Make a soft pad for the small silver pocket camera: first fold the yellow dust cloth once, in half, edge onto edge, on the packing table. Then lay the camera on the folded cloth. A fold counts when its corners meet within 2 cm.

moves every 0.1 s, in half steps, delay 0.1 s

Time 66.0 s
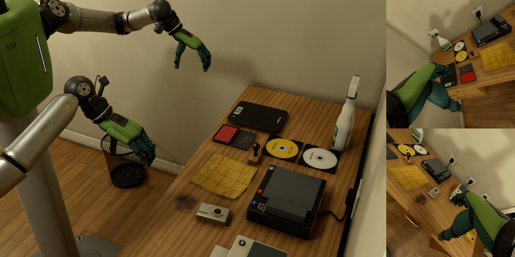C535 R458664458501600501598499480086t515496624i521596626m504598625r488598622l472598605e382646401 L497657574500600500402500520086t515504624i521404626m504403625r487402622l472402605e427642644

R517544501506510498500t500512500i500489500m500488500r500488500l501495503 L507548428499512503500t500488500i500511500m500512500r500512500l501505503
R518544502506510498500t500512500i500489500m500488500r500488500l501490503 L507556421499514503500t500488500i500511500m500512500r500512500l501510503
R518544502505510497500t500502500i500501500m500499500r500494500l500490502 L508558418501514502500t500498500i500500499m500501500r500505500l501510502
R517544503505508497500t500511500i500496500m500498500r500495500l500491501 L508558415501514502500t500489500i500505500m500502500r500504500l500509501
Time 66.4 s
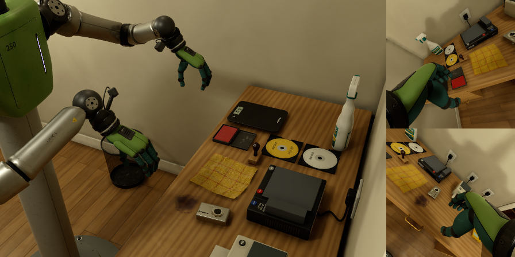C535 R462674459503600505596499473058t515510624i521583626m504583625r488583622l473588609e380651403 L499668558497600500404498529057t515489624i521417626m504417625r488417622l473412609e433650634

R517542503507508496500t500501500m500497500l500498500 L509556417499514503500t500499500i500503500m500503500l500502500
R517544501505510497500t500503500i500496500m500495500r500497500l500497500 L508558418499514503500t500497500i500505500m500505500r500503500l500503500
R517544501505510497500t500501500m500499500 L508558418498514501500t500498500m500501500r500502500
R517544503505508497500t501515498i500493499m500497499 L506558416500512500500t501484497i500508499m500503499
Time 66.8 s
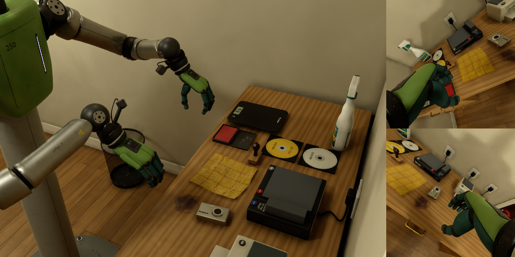C535 R466683459506599509594498467052t515514625i521581626m504581625r488579622l472582609e379656406 L501681539495600501408495539051t515486625i521420625m504420625r488420622l473418609e438658620

R516544502505508497500t500501500i500498500m500498500l500499500 L508560418501512502500t500499500i500501500m500502500
R517544501505510497500t500507499i500495500m500495500e498516511 L507564421499512503500t500504500
R518544502505510497500t499493500i500502500m500499500 L507568428498512501500
R517544503505508497500t500495500 L506574433500514500500
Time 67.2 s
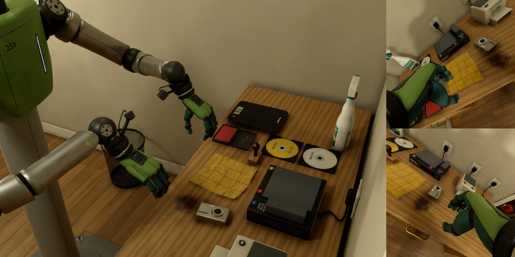C535 R470693460508599512592497460041t515521624i521576626m504577625r488579622l472581609e378661409 L502695521494600502412494548046t515483624i521422625m504421625r488421622l473419609e441665605

R516540502505508497500 L505576446501512502500
R513534501503508498500 L503576462
R508520502502504499500 L503564479499502498500
R503508501502502499500 L501544490
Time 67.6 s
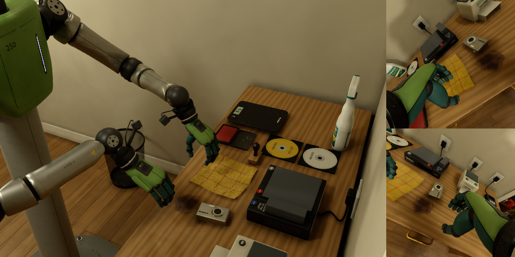C535 R473701461511598515589497455048t515515624i521578625m504578625r488579622l472581609e378665412 L503712511493600503416492554048t515485624i521422625m504421625r488421622l473419609e440669595

L499526498
hold
L500502500
hold
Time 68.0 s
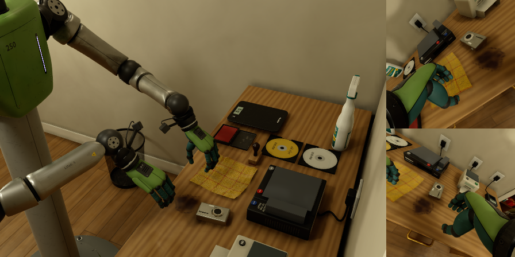C535 R474702460512598515589497454048t515515624i521578625m504578625r488579622l472581609e378665413 L504716510494600502416493554048t515485624i521422625m504421625r488421622l473419609e438671593

hold
L498510501498502501500
L497530502
L497540502501502502500
L496542501501504502500
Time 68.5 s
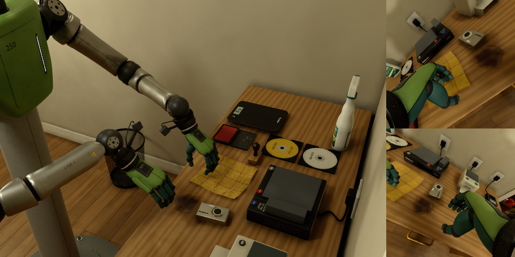C535 R474702461512598515589497454048t515515624i521578625m504578625r488579622l472581609e378665412 L503721510493600502417493555048t515485624i521422625m504421625r488421622l473419609e437672593

L497532499
L498518501
hold
hold
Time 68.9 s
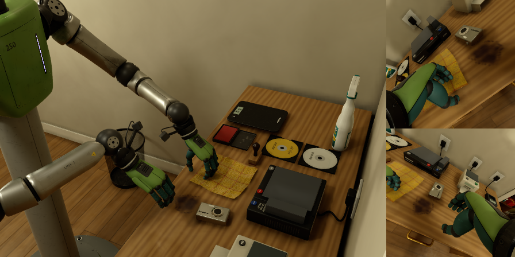C535 R474702461512598515589497454048t515515624i521578625m504578625r488579622l472581609e378665412 L503725510493600502417494556047t515485624i521423625m504423625r488421622l473419609e436673593

L494510502i500498501
L482510502m500498501
L467508501
L447508497
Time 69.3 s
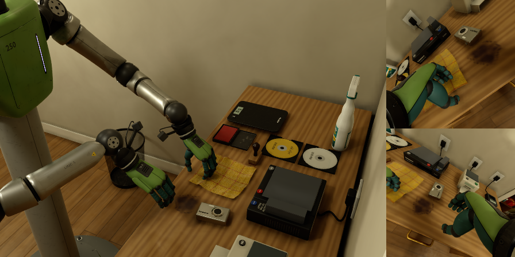C535 R474702460512598515589497454048t515515624i521578625m504578625r488579622l472581609e378665412 L501725510494600501417494556049t515485624i520421626m504421625r488421622l473419609e436674593

L433508494
L429506495
L435506496
L450506497i501501499
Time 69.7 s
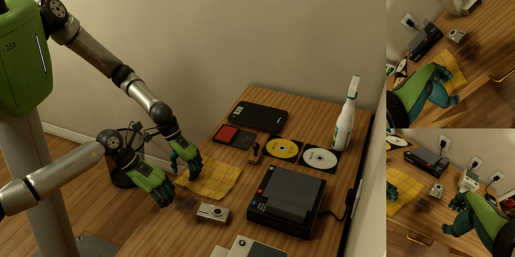C535 R474702460512598515589497454048t515515624i521578625m504578625r488579622l472581609e378665412 L488725508494600502417494556049t515485624i521420626m504421625r488421622l473419609e430677597

L467506498i501502499
L483504499
L491504501
hold
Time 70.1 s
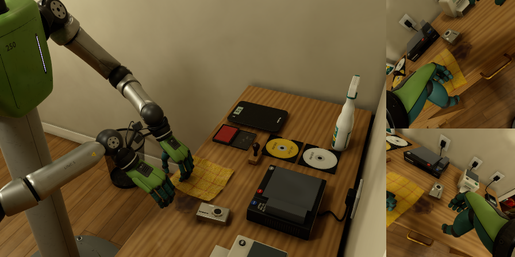C535 R474702460512598515589497454048t515515624i521578625m504578625r488579622l472581609e378665412 L482725508493600502417493556048t515485624i522422625m504421625r488421622l473419609e427679598

Lm500501500
R502500503 L499500503
R510502515 L499486503498500501500
R520504530 L509470506494502502500m500501501
R531504549 L534464515489504502500
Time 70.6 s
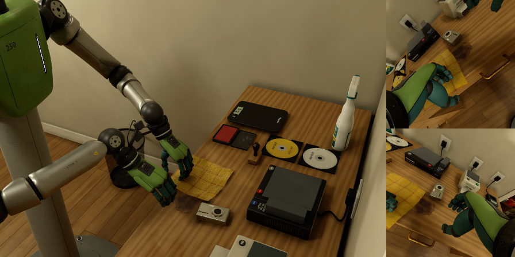C535 R475702463512598516589497454048t515515624i521578625m504578625r488579622l472581609e379666414 L482723508493600501418493556048t515485624i522422625m504422625r488421622l473419609e427679599

R540506563e554510548 L560468525487506502500
R546506573500502500500e561506558 L580486533487506502500m500500499
R548508576e559508566 L587500536487506502500
R547518577500502500500e552508571 L587506536487506502500
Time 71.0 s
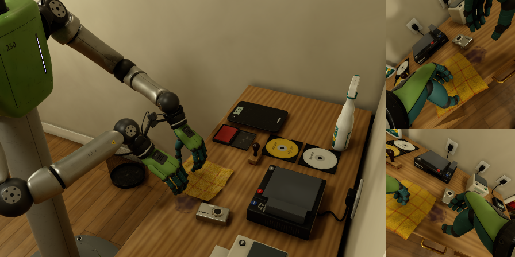C535 R484703477511598516589497454048t515515624i521578625m504578625r488579622l472581609e389668424 L496718514491599492420498560048t515485624i522422625m504422625r488421622l473419609e432674603

R541534569 L580506533489506502500m500499500
R531552549 L560504525491504501500
R519562533 L537502516
R511550519 L517502508497500499500
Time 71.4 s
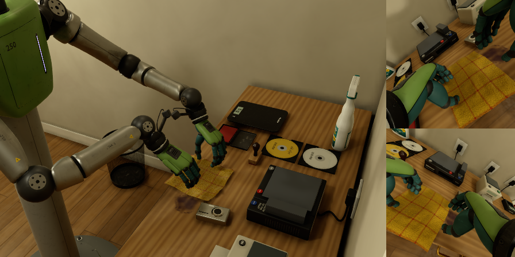C535 R492712490511598515588497453048t515515624i521578625m504578625r488579622l472581609e398670438 L511719520489598484423502563048t515485624i522422625m504422625r488421622l473419609e437670603

R506534513
R503516505
hold
hold
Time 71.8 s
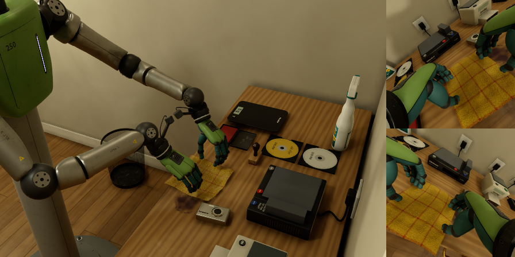C535 R494718492511598515588497453048t515515624i521578625m504578625r488579622l472581609e399673443 L512719520490598483423502563048t515485624i522422625m504422625r488421622l473419609e437669603

R500504500 L500504500
R503520501500498500500 L497516499
R507536503500496500500 L497530499502498499500
R508540504500496500500 L497534499501496497500
R505538504 L497532499
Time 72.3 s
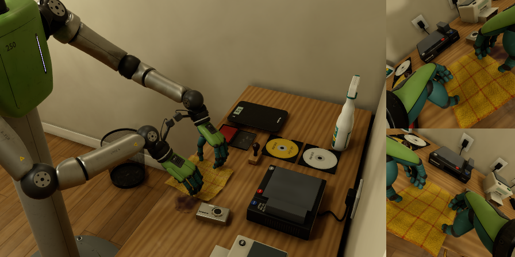C535 R494722493511598516589497454048t515515624i521578625m504578625r488579622l472581609e398673444 L512723520490598484422502563048t515485624i522422625m504422625r488421622l473419609e437670602

R502526503 L499524498500498500500
R499524503 L497522499
Rt501501501m500502501r500501500 Lm500499501
Lm500498501
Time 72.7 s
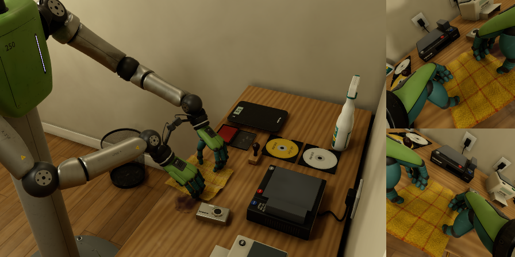C535 R496725493511598516589497455049t514514624i521578625m504577624r488578621l472581609e399674446 L512725520491598484421503561049t515486624i522422625m504423624r488422621l473419609e436672601

Rt502502501m500503502 Lt500498501
Rr500502501
Rt502504500i500497500m500498501r500497500l500496500 Lt500496500i499503500m500502501r500503500l500504500
R497520499t502505500i500495500m500496501r500495500l500494500 L497520502t500495500i499505501m500504501r500505500l500506500
R494518499l500494500 L497518502
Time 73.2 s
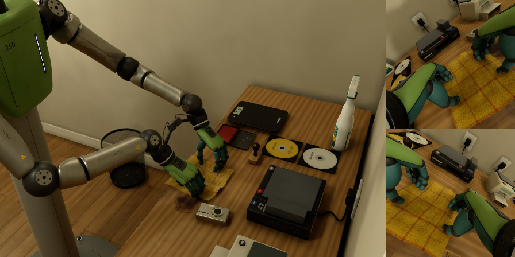C535 R496725493511598516589497455048t513514624i521577625m504577625r488577621l472579609e399674446 L512725520491598484421503561048t515486624i521424625m504423625r488423621l473421609e436671601

R494516499i500495500m500496500r500495500l500494500 Lt500495500i500504500m500504500r500505500l500505500
Rt501505500i500495500m500495500r500495500l500495500 L495516503t500495500i500506500m500505500r500505500l500505500
Rt501505500r500495500l500495500 Li500506500r500505500l500505500
R497516499500500500500i500496500m500496500r500495500l500495500 Lt500495500i500505500m500504500r500505500l500505500
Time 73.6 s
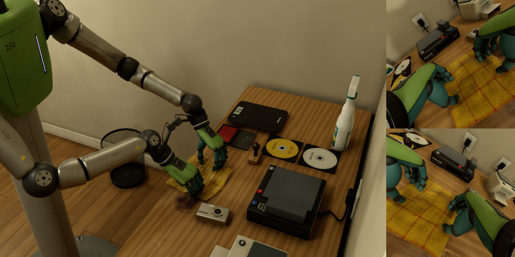C535 R496725493511598516589497455040t514517624i521570625m504573625r488571621l472571609e398674446 L512725520492598484421503561040t515483624i521430626m504427625r488429622l473428609e436671601

Rt501506500i500496500m500496501r500495500l500495500 L497516502498500501500t500494500i500506500m500504501r500505500l500505500
R497514499i500496500m500496501r500495500l500495500 Li500506500m500504501r500505500l500505500
R497514499499500498500t501506500i500495500m500496501r500496500l500495500 L497516502499500498500t500494500i500506500m500505500r500505500l500505500
Rt500507500i500495500m500496500r500495500l500495500 Lt499494500i500506500m500505500r500505500l500505500
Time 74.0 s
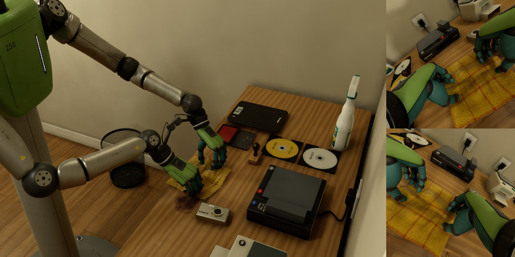C535 R496725493512598516590496456033t515519625i521566625m504568625r488566621l472565609e398674446 L512725519492598483421504561031t516480625i521438626m504430625r488435622l473434609e436672601

R496514498499502498500t500507500i500495500m500495500r500495500l500495500 L495516503500498500500t499494500i500506500m500505500r500505500l500505500
Rt500507500i500495500m500495500r500495500l500495500 L498516501499498498500t499494500i500506500m500505500r500505500l500505500
Rt500508499i500495500m500496500r500495500l500495500 Lt500493500i500507500m500505500r500505500l500505500
Rt500509499i500495500m500495500r500495500l501495500 L499516503t500497500i500507500m500505500r500505500l500505500
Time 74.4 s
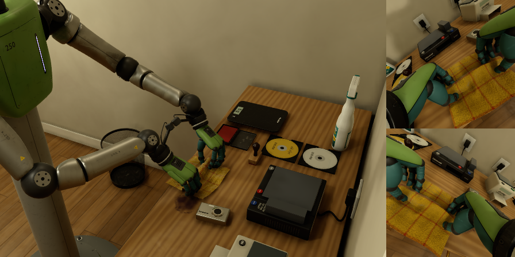C535 R495725493513598515589495455024t515522625i521559625m504562625r488560622l472558609e398674445 L512725520493598482421505561022t515478625i521445626m504437625r488441622l472441609e435672602

Ri500495500m500495500r500495500l501495500 L499514503i500508498m500505500r500505500l500505500
R501514497t500508500i500495500r500495500l500495500 Lm500505500r500505500l500505500
R499512498499500498500t500507500i500495500m500496501r500496500l500495500 Lm500505500r500505500l500505500
Rt500506500i500494500m500496501r500496500l500496500 L498514501m500505500r500505500l500505500
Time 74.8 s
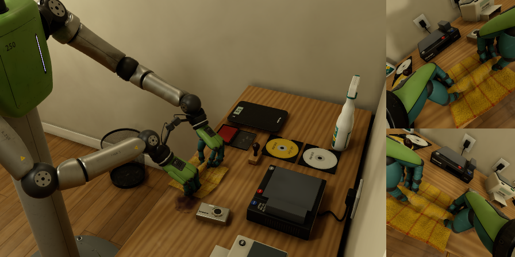C535 R495725493513598515589495455012t515529625i521553626m504557625r488553621l472552609e398674446 L512725520493598482421506561014t516477625i521453625m504443625r488448622l472447609e435672602

Rt500508500i500494499m500496501r500495500 Lm500505500r500505500
Rt500507499m500496500 Lm500505500
Rt500507499m499496500r500497500 Lm500505500
Rt500508499m499496500 Li500498501m500505500
